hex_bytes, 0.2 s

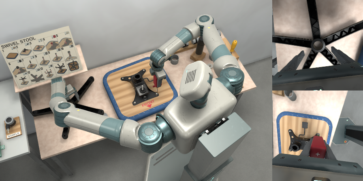R 69 1566 945, 1 100 0, 39 0 -92, 42. L -502 1694 869, 0 100 0, 81 0 58, 122. Base. Camera 1784, -3 87 49, 100 4 0

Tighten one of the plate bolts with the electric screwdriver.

7FB800809800800800C068008008008008008000C0800800800
